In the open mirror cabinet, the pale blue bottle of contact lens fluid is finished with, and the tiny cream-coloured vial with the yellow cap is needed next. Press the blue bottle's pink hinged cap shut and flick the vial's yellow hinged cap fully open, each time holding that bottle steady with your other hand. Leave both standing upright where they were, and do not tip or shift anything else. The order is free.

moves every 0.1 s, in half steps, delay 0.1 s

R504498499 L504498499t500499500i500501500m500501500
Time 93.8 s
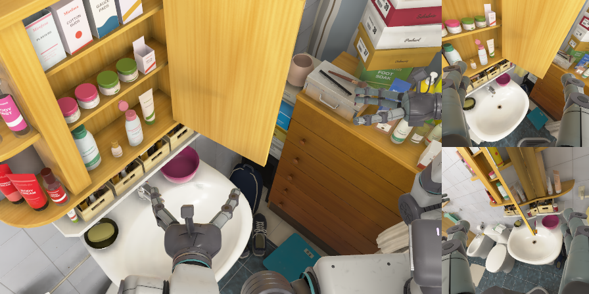C554 R588668400407529521532539587126t500425646i512574647m488574647e653746376 L496663338499536593600494503126t500575645i512426647m488426647e465725255

R501490498502500500500t500506500i500494500m500494500e512492507 L499496506500498500500t500494500i500506500m500506500
R497478497504500499500t500512500i500489500m500489500e529478518 L494492520502494501500t500488500i500512500m500512500
R492458494508498498500i500489500m500489500e527456529 L485488542505486503500t500488500i500512500m500512500
R488438491512498497500t500510499i500490499m500490499e529432538 L476486567505480505500t500490500i500511500m500511500
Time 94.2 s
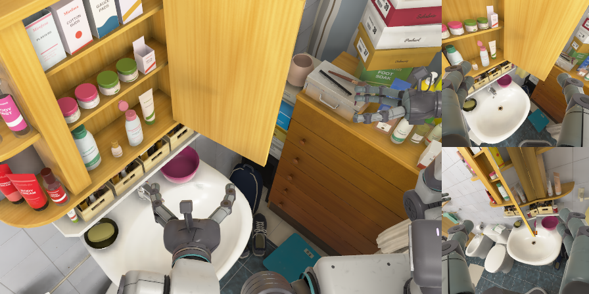C554 R587664399407530521532536588111t500435646i512564647m488564647e657741380 L493662343494535594600495508111t500565646i512437647m488437647e464722256

R483422490514498497500t500507500i500489500m500489500e524416542 L468484583508474506500t500493500i500511500m500511500
R481414488516498496500t500506500i500489500m500489500 L464482592510472506500t500495500i500511500m500511500
R480412486516498496500t500505500i500488500m500488500 L464482592510470508500t500495500i500511500m500511500
R480410484516498496500t500506500i500489500m500489500 L462482595510470508500t500494500i500511500m500511500e464434556
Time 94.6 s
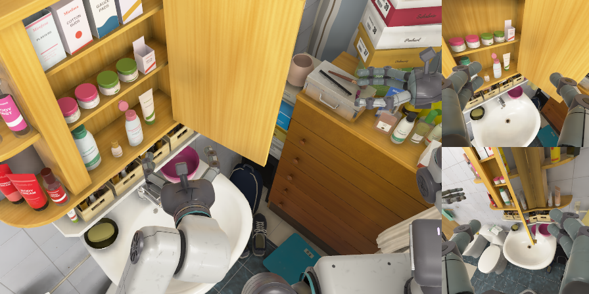C554 R582647397408530523531525592091t500443646i512552647m488552647e659722388 L485659362474529592596498527091t500557646i512449647m488449647e458709260

R480410486516498496500t500507500i500489500m500489500 L464480594510470508500t500493500i500511500m500511500
R481412488516498496500t500508500i500488500m500488500 L464478593510470508500t500492500i500510500m500510500
R482408486518498496500t500509500i500488500m500488500 L464478594510468508500t500491500i500505500m500505500
R482414486516498496500t500509500i500488500m500488500 L465480590510468506500t500491500i500504500m500504500
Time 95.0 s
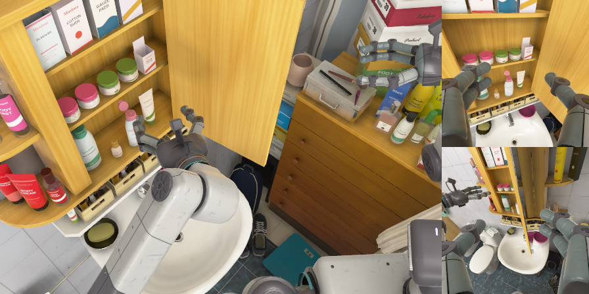C554 R577628395408531525530513594070t500451646i512538647m488538647e655702391 L476655383454522586588501547071t500549646i512460647m488460647e450697279

R482412484516498496500t500509500i500488500m500488500 L464478593512468507500t500491500
R484418485516498496500t500508500i500488500m500488500 L464478592512470507500t500501500i500503500m500503500
R486432485514498499500t500510500i500494500m500494500 L463480591510470508500t500491499i500510499m500510499
R491454490508500500500t500512500i500495500m500495500 L466480586508472506500t500497500i500500499m500500499e507486601
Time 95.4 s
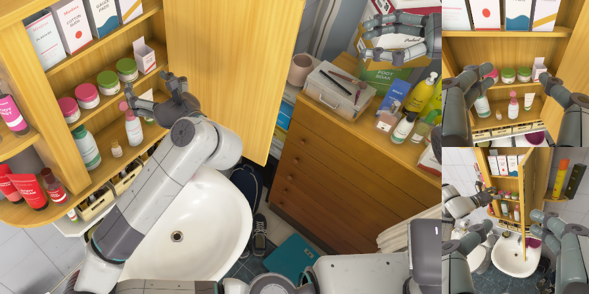C554 R573611393409532527529502596047t500462646i512525647m488525647e652684389 L467651403435514575576501565062t500543646i512464647m488464647e448692303

R498472492504500501500t500512500 L473482570508476506500t500491499i500505499m500505499
R503488495t500502500 L484484547507484504500t500501500i500495500m500495500
Rt500507498i500493498m500493498 L493492522503492503500t500501500
Rt500504500i500499500m500499500 L499494504502496501500
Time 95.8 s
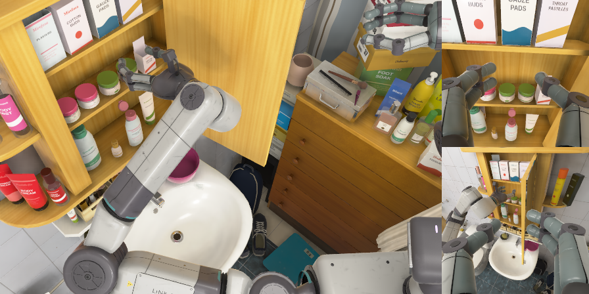C554 R572608393409531527529500596035t500470646i512523647m488523647e651681389 L462649415426509567567500574057t500538646i512464646m488464646e450690316

Rt500507499i500496499m500496499
Rt500512497i500493498m500493498
Rt500501500i500501500m500501500 L501496498
Ri500504501m500504501
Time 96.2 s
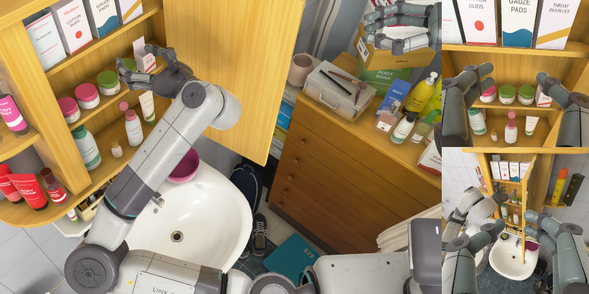C554 R572608392409531528529500596019t500481644i512517645m488517645e651681389 L462649415426509566566500575059t500539646i512462646m488462646e450690316

hold
R508496498 L506492499
L507492496
R507496494
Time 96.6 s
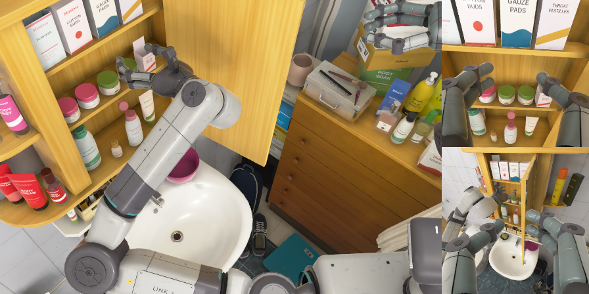C554 R572608393409531527529500596029t500476645i512523647m488523647e652681389 L462649415426509566566500575059t500539646i512462646m488462646e450690317

R505496495
hold
hold
R503502497 L501500498
R503510497e498512500 L503508497e500514502
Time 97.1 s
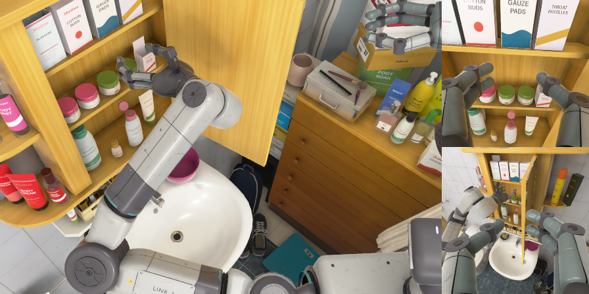C554 R573608392409531527529500596029t500476645i512523647m488523647e652682389 L462649415426509566566500575059t500539646i512462646m488462646e450690317

R503518497e500520500 L503516497e499528506
R504526499e500528502 L503526497e500540508
R504530499e500530502 L502528500e499540506
R503538497e501540504 L504538499e499546504
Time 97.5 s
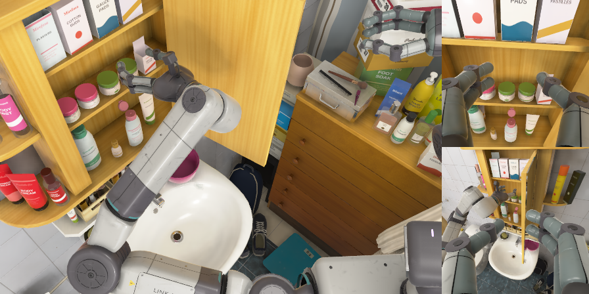C554 R573613393409531527529500596029t500476645i512523647m488523647e652687389 L462654415426509566567500575059t500539646i512462646m488462646e450697317

R503548497e501550506 L503548497e499554504
R504548499e501548506 L503548497e499554504
R504550499e502550508 L503548497e499552502
R503544497e502544508 L504544499e499550506
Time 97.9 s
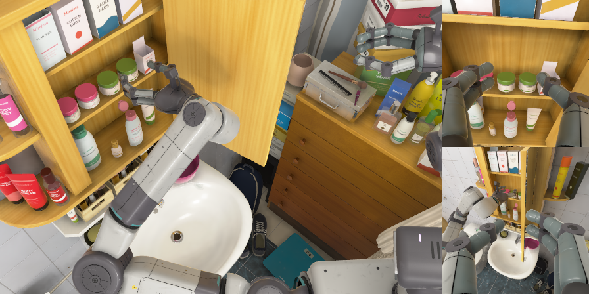C554 R572624393409531528529500596029t500476645i512523647m488523647e653699391 L462665416426509566566500575059t500539646i512462646m488462646e450708318

R503536497500500500500e499538506 L503534497e500546508
R503542497e498544509 L503540497498500500500e499550506
R504544499e498546509 L501542498e499550506
R503542497e500544510 L502542500e499550506
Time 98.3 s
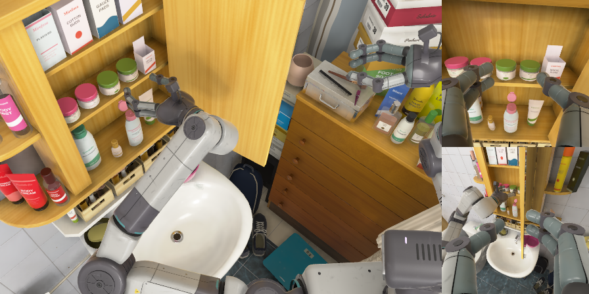C554 R572634393409531527529501596029t500476645i512523647m488523647e653708393 L462675416426509566566500575059t500539646i512462646m488462646e449719319

R503542497e500544510 L504542499e497550507
R504540499e498542511 L503538497e497548507
R504540499e498542511 L503540497e497548507
R503540497e498540511 L503538497e498548509
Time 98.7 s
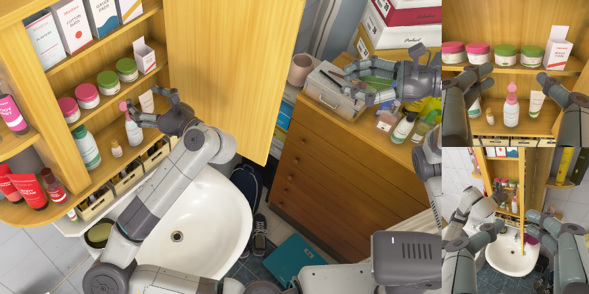C554 R572644394409531528529501596029t500476645i512523647m488523647e653717395 L462685416426509566566501575059t500539646i512462646m488462646e449729320

R503540497e498540511 L504540499e498544509
R503532497e498534511 L502532500e499538506
R503536497e498538511 L501536498e497540505
R503534497e498536511 L503532497e497538507
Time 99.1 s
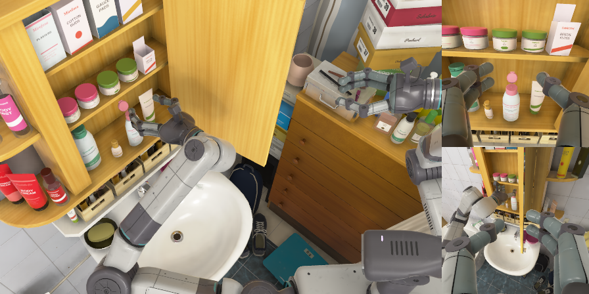C554 R572652394409531528529500596029t500476645i512523647m488523647e653725397 L462693416426509566567500575059t500539646i512462646m488462646e449738322

R503530497e498532511 L503530497e499534506
R503532497498500500500e496532511 L503530497e497538507
R504534499e497536513 L503532497e498542509
R504536499e497536513 L502534500e498544509
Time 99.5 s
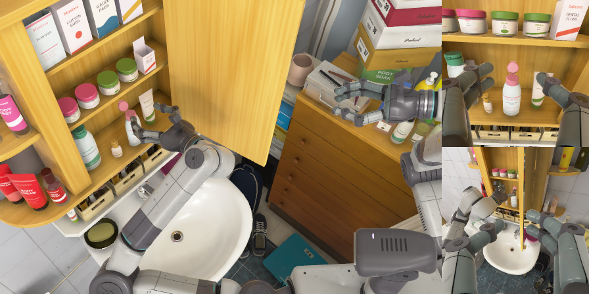C554 R573660394409531527529501596029t500476645i512523647m488523647e652732400 L462701416426509566566501575059t500539646i512462646m488462646e448746323

R503536497e497536513 L502534500e498542509
R503532495e497532513 L503532497e498540509
R503538495e499538515 L503536495e497544507
R503536497e499536515 L503534495e498544509
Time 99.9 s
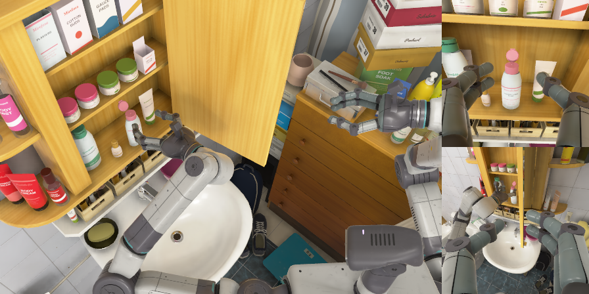C554 R573668394409531527529501596029t500476645i512523647m488523647e652740403 L462709416426509566566500575059t500539646i512462646m488462646e448756324

R503530497e497532513 L503530497e498540511
R503530495e497532513 L503528497e498540511
R503530495e499532513 L503530497e498538511
R503526495e499528513 L503526495e498536509
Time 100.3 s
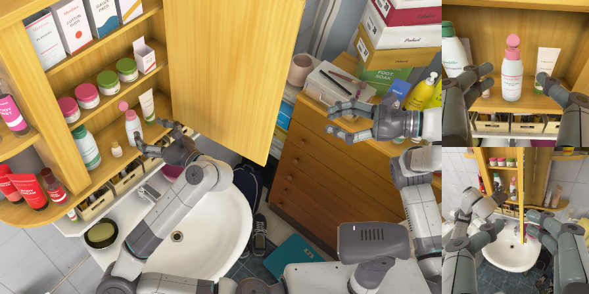C554 R573675394409531527529501596029t500476645i512523647m488523647e652746405 L462716417426509566567501575059t500539646i512462646m488462646e447764326

R503528495502500500500e499530515 L503526495e498538509
R503528493e497528513 L503526495e498546517
R503522493e496524511 L503520495e498550527
R504512491e500514508 L503510493e499536521
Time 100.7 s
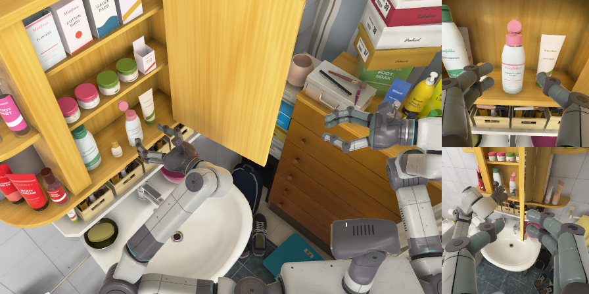C554 R573682393409531528529500596029t500476645i512523647m488523647e651751408 L462723416426509566567500575059t500539646i512462646m488462646e447773329

R504502491 L502498491502500500500e498516509
R504496491
hold
hold
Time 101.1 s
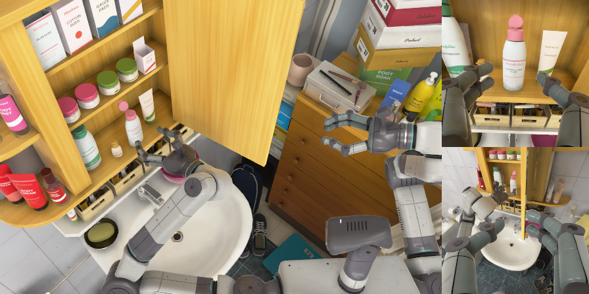C554 R573682392409531528529500596029t500476645i512523647m488523647e651750408 L462723415426509566567500575059t500539646i512462646m488462646e447775330

hold
hold
R504500499 E493488
E477462
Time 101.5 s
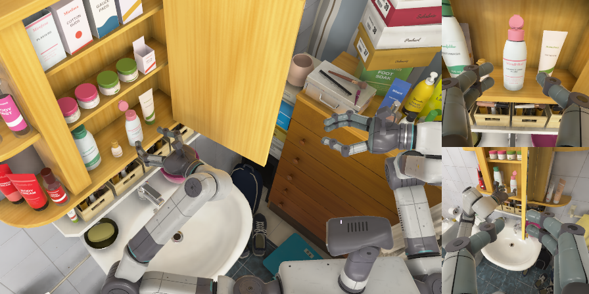C554 R572683392409531528529500596029t500476645i512523647m488523647e651750408 L462723415426509566567500575059t500539646i512462646m488462646e447775330

E458430
E444407
E442403
E453423
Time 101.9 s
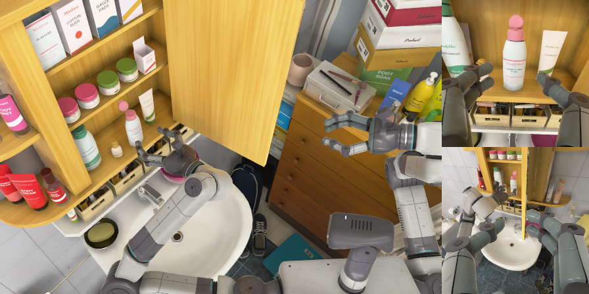C554 R573682392409531528529500596029t500476645i512523647m488523647e651751408 L462723415426509566567500575059t500539646i512462646m488462646e447775330

E472454
hold
hold
hold
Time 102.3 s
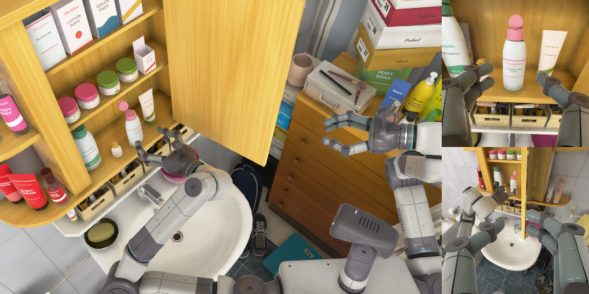C554 R573683392409531528529500596029t500476645i512523647m488523647e651751408 L462723415426509566567500575059t500539646i512462646m488462646e447775330

hold
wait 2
L497498502501500502500
L489500509
L476502519
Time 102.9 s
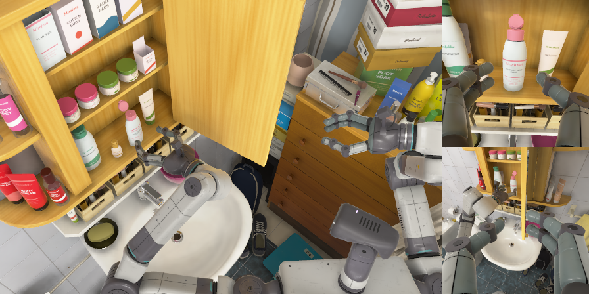C554 R573683392409531528529500596029t500476645i512523647m488523647e651751408 L461724416426508566567500575059t500539646i512462646m488462646e447774328

L467504526
L463504528
L463504528
R503498498 L474500522
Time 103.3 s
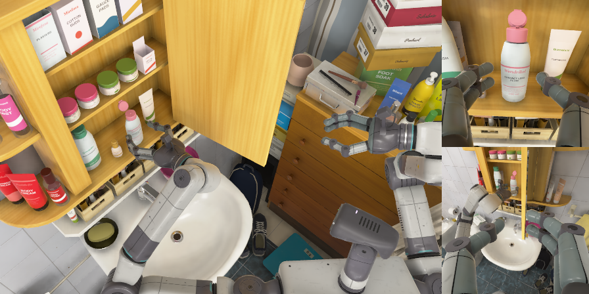C554 R573683392409531528529500596029t500476645i512523647m488523647e651751408 L453725423426509566567500575059t500539646i512462646m488462646e447774325

L481498516
L490498511
L494496506
hold
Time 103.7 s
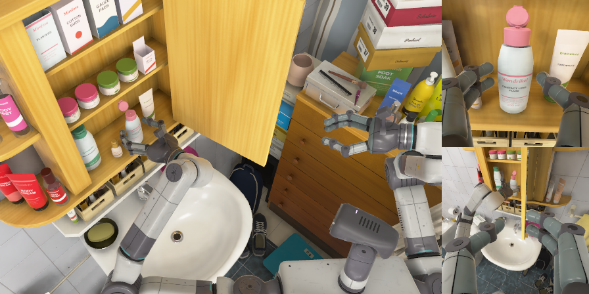C554 R573683392409531528529500596029t500476645i512523647m488523647e651751408 L450725426426508566567500575059t500539646i512462646m488462646e447774325

hold
Lt500497500i500503500m500503500
Lt500495500i500505500m500505500
Lt500495500
Lt500495500i500505500m500505500
Lt500495500i500505500m500505500
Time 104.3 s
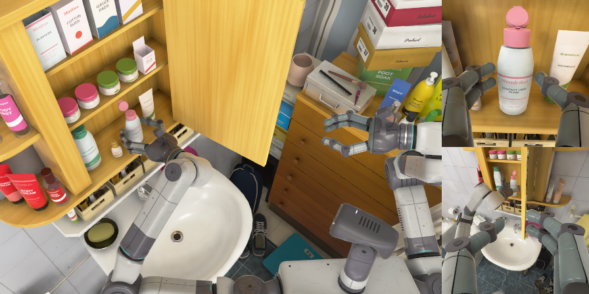C554 R573683392409531528529500596029t500476645i512523647m488523647e651751408 L450725426426508566567500575051t500534646i512466646m488466646e447774325

Lt500495500
Lt500495500i500505500m500505500
Lt500499500i500505500m500499500
Lt500494499i500503500m500503500
Lt500485496i500510498m500511498
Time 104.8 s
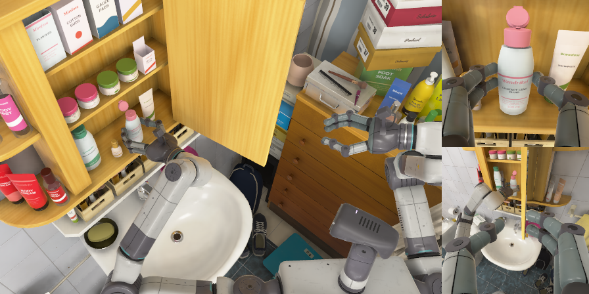C554 R573683392409531528529500596029t500476645i512523647m488523647e651751408 L450725426426508566567500575044t500531646i512470647m488469647e447774325

Lt500475491i500516495m500518495
Lt500475490i500519494m500520494
Lt500474490i500520494m500521494
Lt500475491
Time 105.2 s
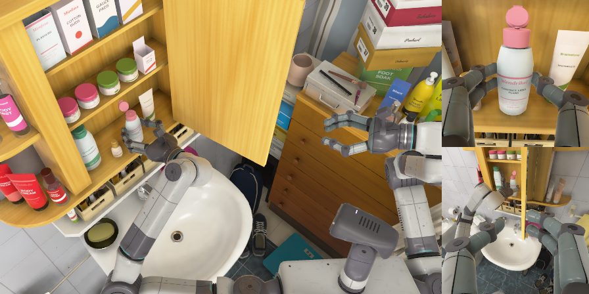C554 R573683392409531528529500596029t500476645i512523647m488523647e651751408 L450725426426508566567500575040t500528645i512471646m488470646e447774325

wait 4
L504498495
hold
L502498496
hold
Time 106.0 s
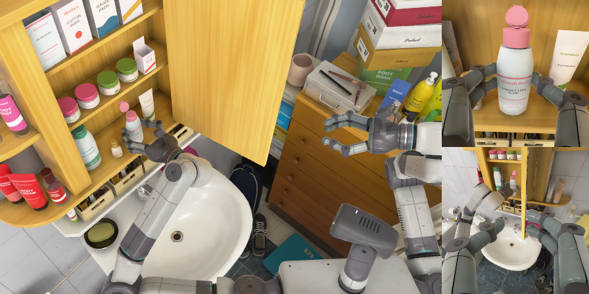C554 R573683392409531528529500596029t500476645i512523647m488523647e651751408 L450725426426508566567500575040t500528645i512471646m488470646e447774325

hold
L506494494
L510490489
L523486480
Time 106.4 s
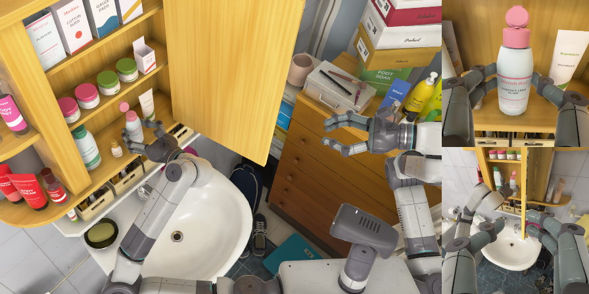C554 R573683392409531528529500596029t500476645i512523647m488523647e651751408 L450725425426509566567500575040t500528645i512471646m488470646e447774325

L540484469
L559482458500506500500
L573480455500512500500
L584478453500520500500
